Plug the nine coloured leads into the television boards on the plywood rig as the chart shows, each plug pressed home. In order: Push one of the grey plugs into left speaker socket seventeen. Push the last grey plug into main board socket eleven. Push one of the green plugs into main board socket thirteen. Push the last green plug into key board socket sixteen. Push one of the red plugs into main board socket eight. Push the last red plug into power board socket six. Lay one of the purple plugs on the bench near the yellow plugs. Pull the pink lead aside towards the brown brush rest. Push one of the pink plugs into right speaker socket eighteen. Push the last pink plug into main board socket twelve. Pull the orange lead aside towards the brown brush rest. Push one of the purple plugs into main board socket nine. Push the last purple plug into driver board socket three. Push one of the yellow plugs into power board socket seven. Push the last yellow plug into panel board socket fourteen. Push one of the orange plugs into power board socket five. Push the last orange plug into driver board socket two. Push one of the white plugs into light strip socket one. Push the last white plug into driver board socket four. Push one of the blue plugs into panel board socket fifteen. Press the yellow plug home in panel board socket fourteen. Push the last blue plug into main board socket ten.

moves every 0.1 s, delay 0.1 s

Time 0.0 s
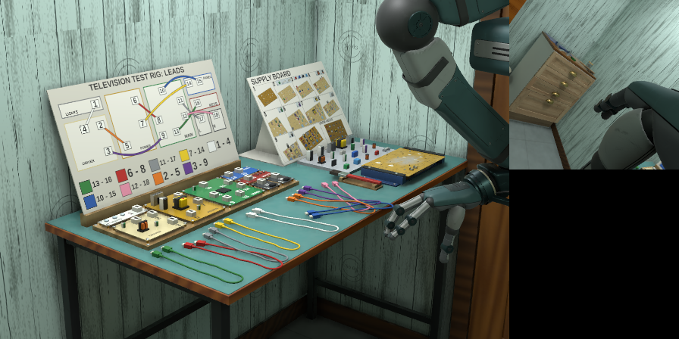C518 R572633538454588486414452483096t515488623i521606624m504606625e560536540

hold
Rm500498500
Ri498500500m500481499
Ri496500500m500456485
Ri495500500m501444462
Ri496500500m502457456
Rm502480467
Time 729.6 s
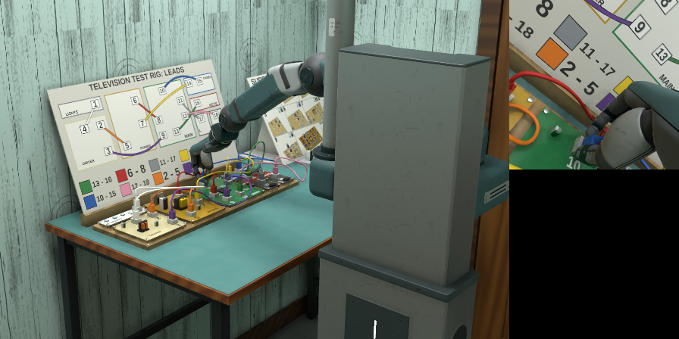C518 R466666728499599510432491573007t515530625i515563625m506543572e538577642

Rm500501506
R500501499i500499500
R496495495500499500500t500501500
R492488490500498500500
R491479489499498499500m500500501
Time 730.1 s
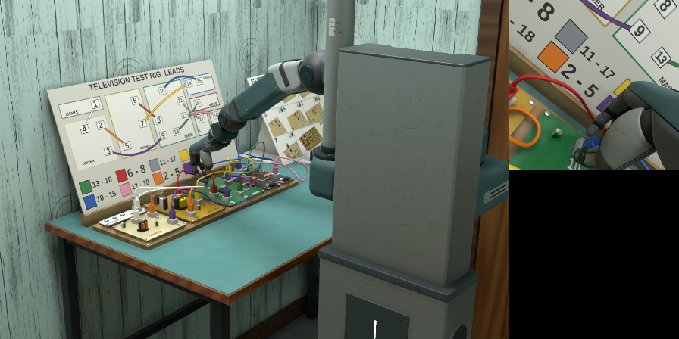C518 R464663725498599510431491572008t515530624i515563625m506544578e537574641

R492470491498498498500m500500499
R494461493496499496500m500500498
R496458496494499495500
R498471498m500500498
R499488499498500498500
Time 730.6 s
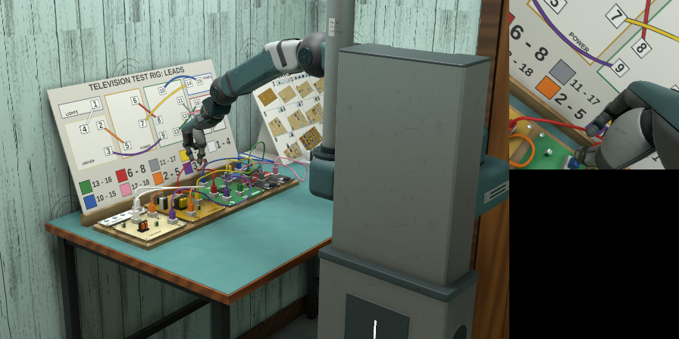C518 R461647723504600504430500571008t515531624i515563625m506544575e537565639

hold
hold
R507489494507489495500t500494500i500506500
R514480487514478490500t500484500i500516500
R518478482518473489500
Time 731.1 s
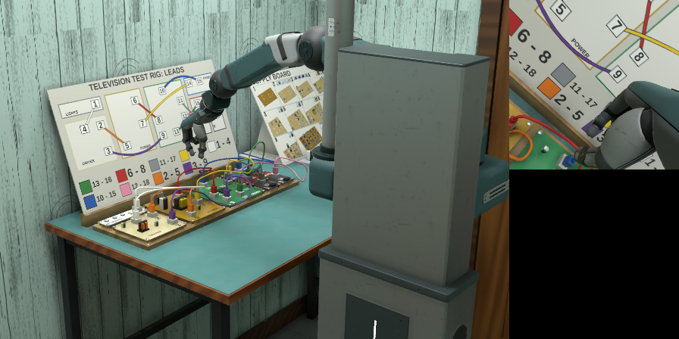C518 R464643721510599514420499560015t515526625i515568626m506544575e538556638

R518486482520474489500
R518494484521475490500
R519499485523477491500t500498500
R520501485524480493500
R518501486523483495500
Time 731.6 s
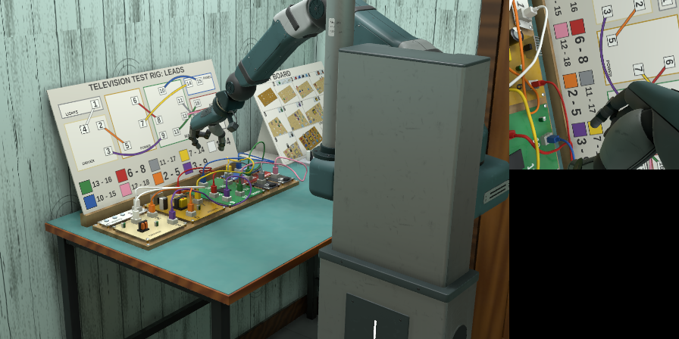C518 R473639714511583555402499520032t515514625i515579625m506544575e542537631

R512501491515490497500
hold
hold
hold
R514482486491506501500t500495500i500506500
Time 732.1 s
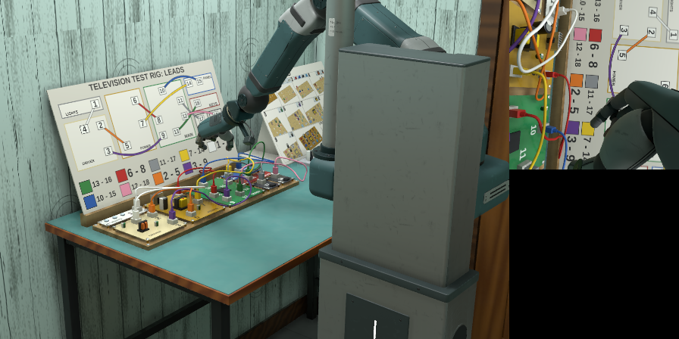C518 R476639712508574567401500512032t515514625i515579625m506544575e543535630

R527463472484511502500t500483500i500518500
R534451464480515504500t500477499i500523499
R535454463479518505500t500480499
R535455465479520506500t500487498i500511498
R536455465480522507500
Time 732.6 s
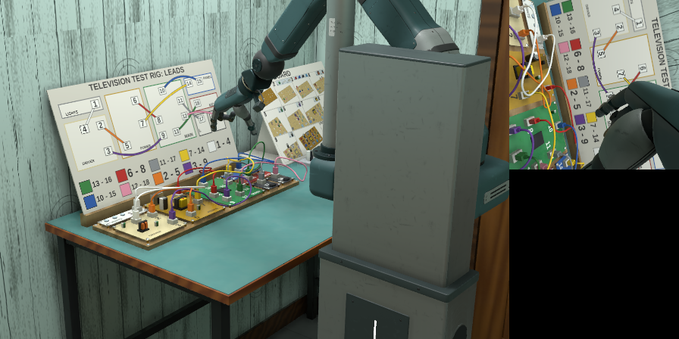C518 R493616692514593534409499541070t515489623i515604624m506544575e557512616

R537454464481524509500
R537455464481526510500
R538456465482528512500
R536459467484528512500
R524473478490519508500
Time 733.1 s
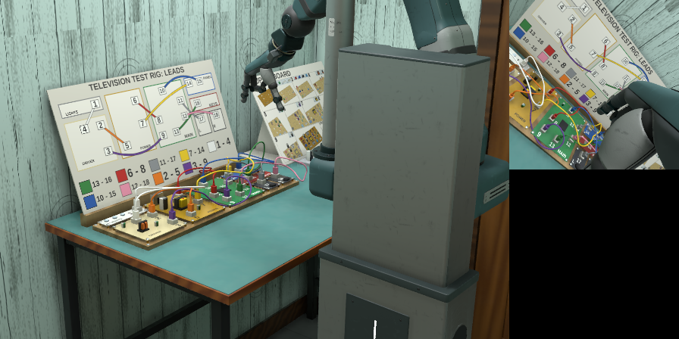C518 R510595673501600502436499577072t515488623i515606624m506544575e576497594

R510489491
hold
hold
hold
hold
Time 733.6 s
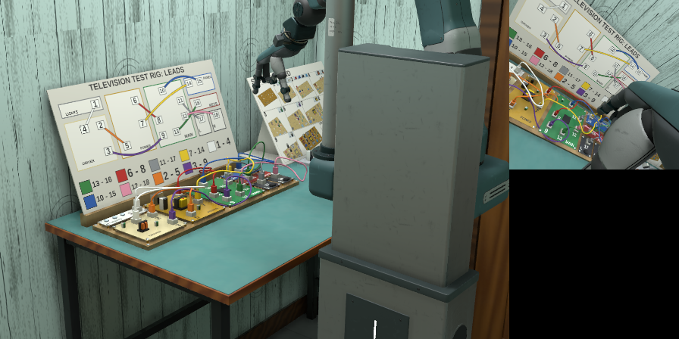C518 R511594672500600500438500579072t515488623i515606624m506544575e579496591

hold
hold
hold
hold
hold
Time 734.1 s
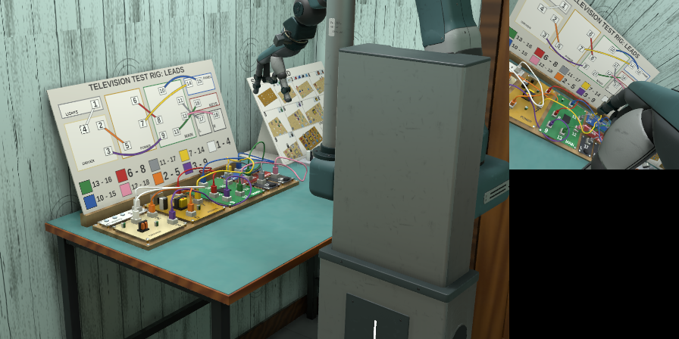C518 R511594672500600500438500579072t515488623i515606624m506544575e579496591

hold
hold
hold
hold
hold
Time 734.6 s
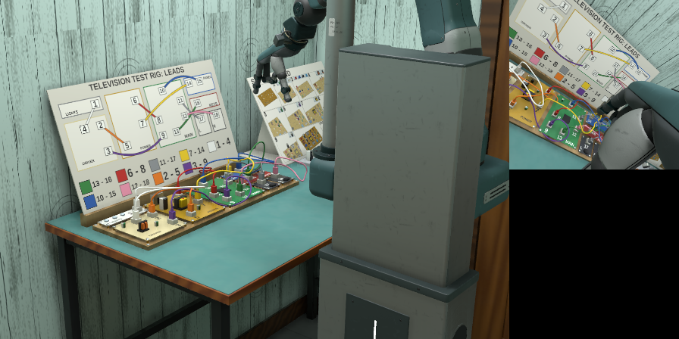C518 R511594672500600500438500579072t515488623i515606624m506544575e579496591

done
